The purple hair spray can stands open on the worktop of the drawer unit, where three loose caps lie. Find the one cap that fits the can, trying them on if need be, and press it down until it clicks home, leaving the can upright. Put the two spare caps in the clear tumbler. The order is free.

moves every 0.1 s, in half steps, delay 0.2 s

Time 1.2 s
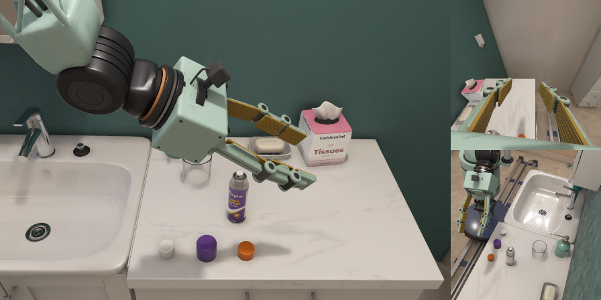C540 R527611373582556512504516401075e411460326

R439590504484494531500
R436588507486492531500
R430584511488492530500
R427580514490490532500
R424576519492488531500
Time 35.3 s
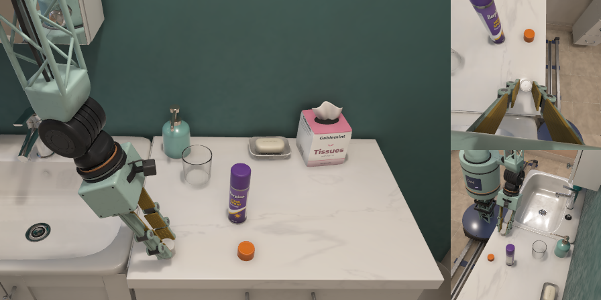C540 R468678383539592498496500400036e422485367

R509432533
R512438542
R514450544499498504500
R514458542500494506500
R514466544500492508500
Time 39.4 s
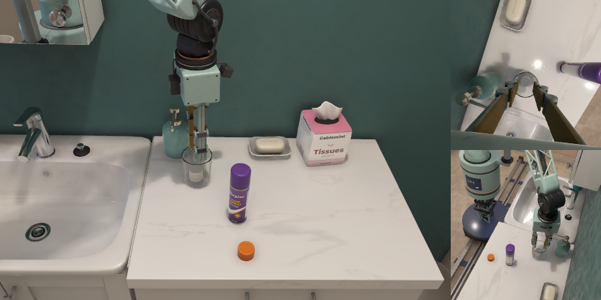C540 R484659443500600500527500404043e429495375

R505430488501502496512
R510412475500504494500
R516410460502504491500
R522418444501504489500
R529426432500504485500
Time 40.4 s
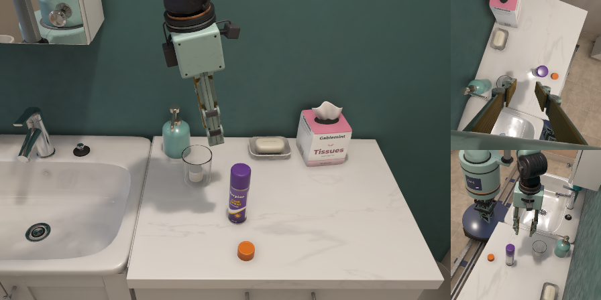C540 R496627416519598505521501402055e416470346

R538536411499508482500
R533550418500506484500
R529558426500506484500
R522558446498506486500
R515556463499504488500
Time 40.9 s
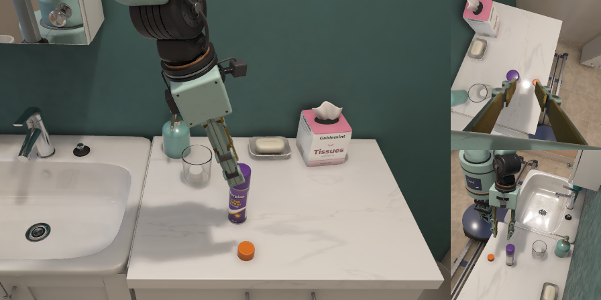C540 R506636393534594506516501401055e419467338

R511552472499502490500
R510550476498502494500
R509546481498502494500
R506548484
R503552489501502496500
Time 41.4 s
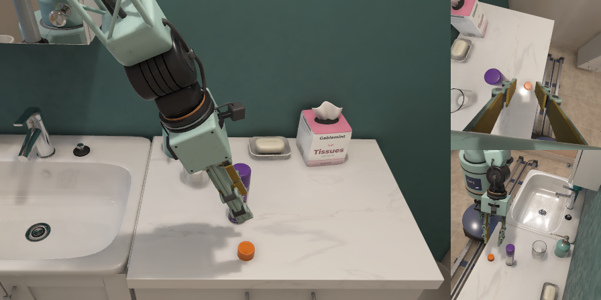C540 R509650385540591506513500401055e426473341

R504554491
R502560493
R503556495
R501540498
R499520498
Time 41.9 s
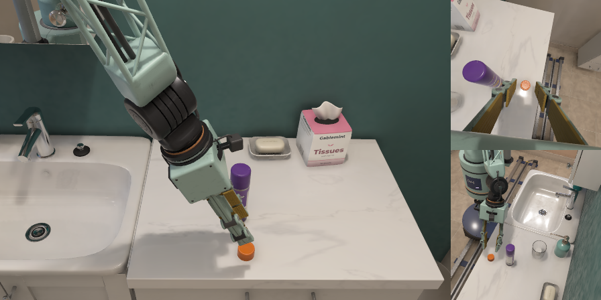C540 R510665383542591505513500401055e436481347

R498506501
hold
hold
hold
R502512499
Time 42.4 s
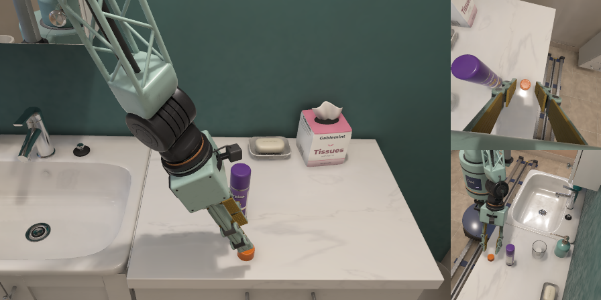C540 R510668383542591506513500401055e437483348

R502526499
R507548502
R511558501
R513552503
R511532501
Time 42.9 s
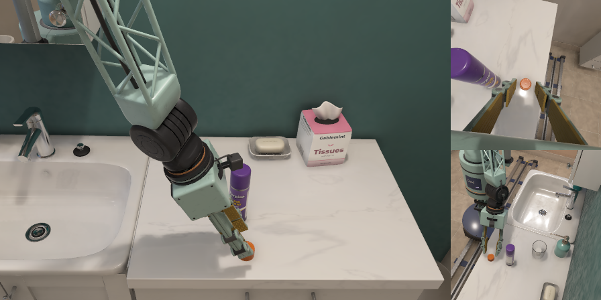C540 R511675383542591505513500401055e441487351

R504514501
hold
hold
R500498500499500498476
hold
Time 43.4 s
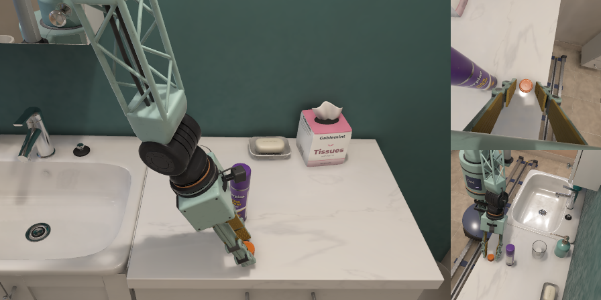C540 R513681383542591505513500401055e447493355

R500500500500500500500
hold
hold
hold
hold
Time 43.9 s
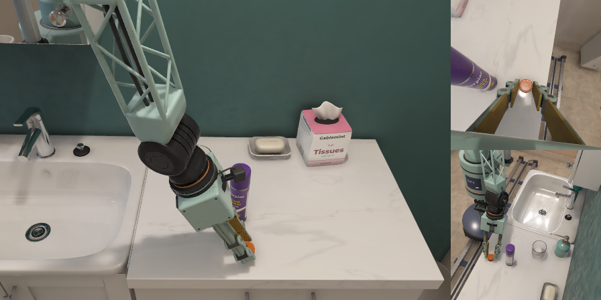C540 R513681383542590505513500401038e447493355

hold
R496488499500500500490
R489474497
R473450501
R461434509
R443424520
R438430530499500502500
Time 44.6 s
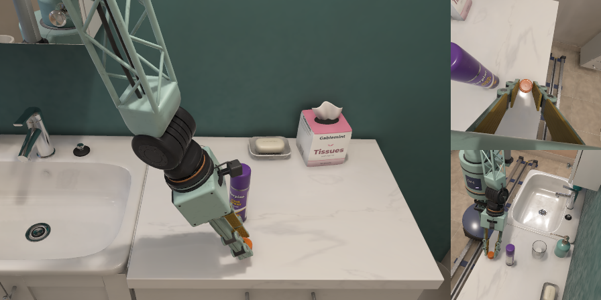C540 R509673383543590506513501401038e438485351

R445446532497500505500
R456464529496498509500
R462476529499498511500
R467478532499498511500
R467480532499496511500
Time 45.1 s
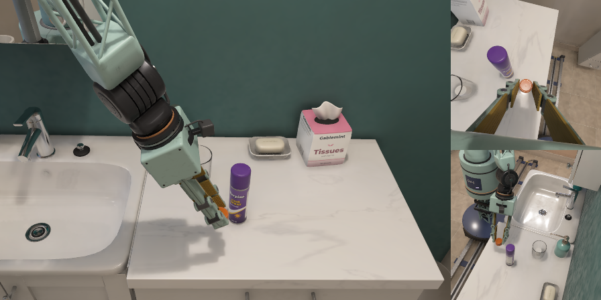C540 R495658390540591505513499401038e422474349

R467482532499496511500
R468482536499496511500
R469484540499496513500
R470486548498496515500
R467486553498494517500
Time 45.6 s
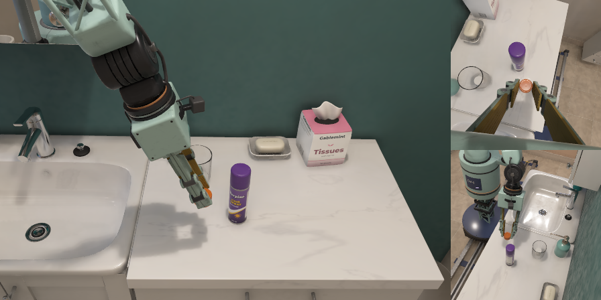C540 R486652399532594504516499401038e416472350

R467488567497494519500
R468490586498492521500
R477496606497492526500
R495504611499492525500
R515514606500492523500
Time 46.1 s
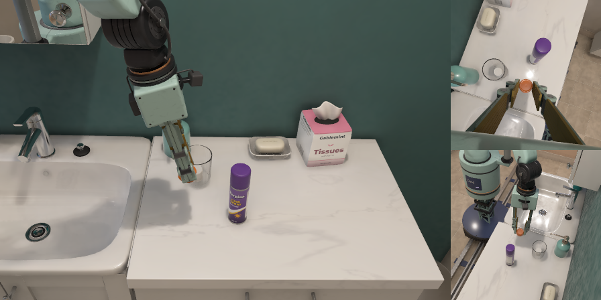C540 R478648418517598501522498402038e416476359

R529522591501494518500
R536522569503496512500
R531518543504498507500
R518508520
R508504506
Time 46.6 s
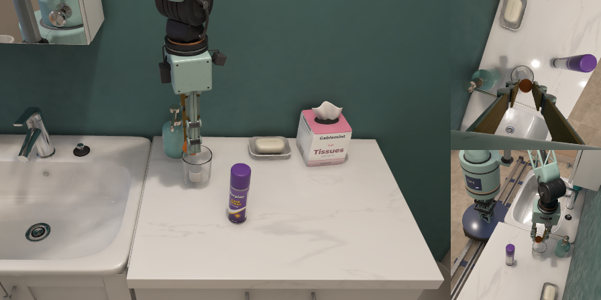C540 R483652441500600498527498404038e427492373

hold
hold
R500508500
R502516501
R502524501
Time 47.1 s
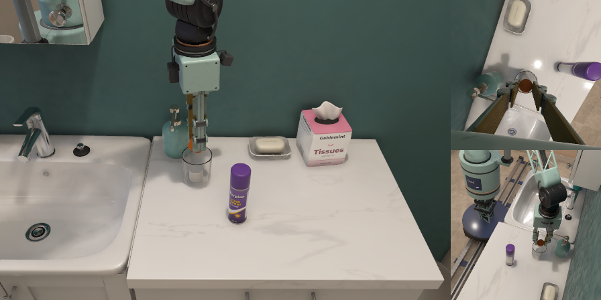C540 R484652443500600500527500404038e427492373

R500528500
R500526500
R500518500
R499510498
R500506500500500500510
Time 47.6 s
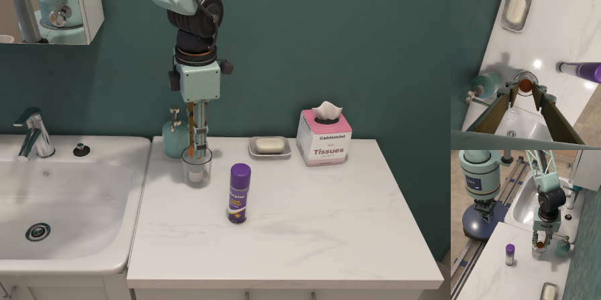C540 R484659443500600500527500404038e429495375

R500502500500500500507
R500500500
hold
hold
hold
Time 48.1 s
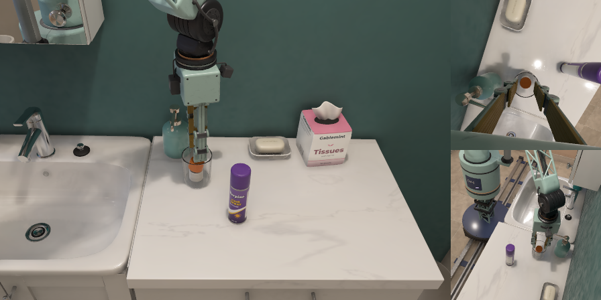C540 R484660443500600500527500404046e429495375

hold
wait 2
R500488500
R501474498502500499540
R501450489501500496540
R504434478502500491540
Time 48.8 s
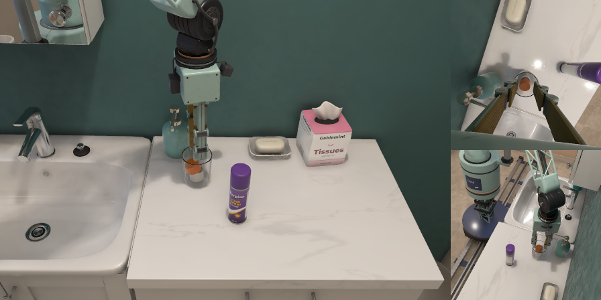C540 R484658443500600500527500404045e429495375

R506420461505500482540
R510418445507500473533
R511424435507500467500
R514436430507500465500
R513448428506500469500
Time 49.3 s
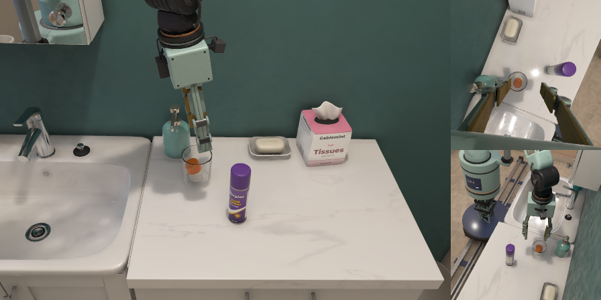C540 R487637432519598507527501404090e415475358

R511456435503500474500
R509470452500502484500
R506484469497502490500
R504496484
hold
